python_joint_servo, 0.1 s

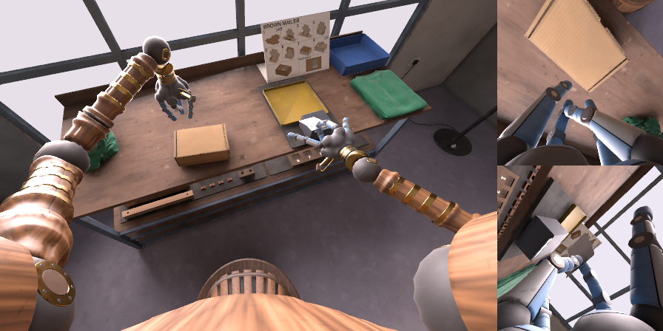R joints 91 61 -123 119 -22 -24 76, 691 -310 179, 91 27 -31, 30 9 95, 0, tips 0 -6 177, 127 0 172, 0 7 178, -125 0 174. L joints 39 60 -70 83 56 -103 42, 772 264 185, 0 0 -100, -99 -15 0, 0, tips 0 -28 160, 32 -5 189, -1 -37 190, -32 -3 189. Torso joints 433. Base. Head -2 59. Camera 105 -3 862, 52 -2 -86, -3 -100 0
right.servo_j([1.594, 1.067, -2.152, 2.075, -0.381, -0.422, 1.324])
right.gripper.move(0.000)
right.move_thumb(0.000, -0.006, 0.177)
right.move_index(0.127, 0.000, 0.172)
right.move_middle(0.000, 0.007, 0.178)
right.move_ring(-0.125, 0.000, 0.174)
left.servo_j([0.688, 1.039, -1.215, 1.444, 0.978, -1.803, 0.737])
left.gripper.move(0.000)
left.move_thumb(0.000, -0.028, 0.160)
left.move_index(0.032, -0.005, 0.189)
left.move_middle(-0.001, -0.037, 0.190)
left.move_ring(-0.032, -0.003, 0.189)
torso.move(0.433)
base.move(0.000, 0.000, 0.000)
head.move(-0.031, 1.023)

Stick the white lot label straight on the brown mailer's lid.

right.servo_j([1.542, 1.010, -2.169, 2.119, -0.395, -0.552, 1.296])
right.move_thumb(0.000, 0.021, 0.156)
right.move_index(0.130, 0.000, 0.171)
right.move_middle(0.000, -0.032, 0.144)
right.move_ring(-0.130, 0.000, 0.170)
left.servo_j([0.689, 1.039, -1.214, 1.447, 0.979, -1.804, 0.738])
left.move_thumb(0.000, -0.029, 0.159)
left.move_middle(-0.001, -0.034, 0.190)
left.move_ring(-0.032, -0.003, 0.190)
